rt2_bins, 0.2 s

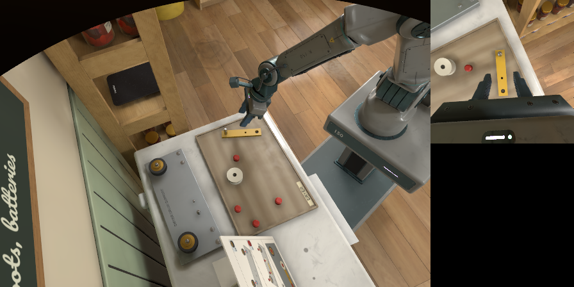R 404 -300 108, 28 -24 -93, -64 -77 1, 44. Base. Camera 800 107 919, -28 -42 -86, -75 66 -8

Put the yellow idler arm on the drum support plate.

0 129 129 114 128 128 128 154 128 128 128
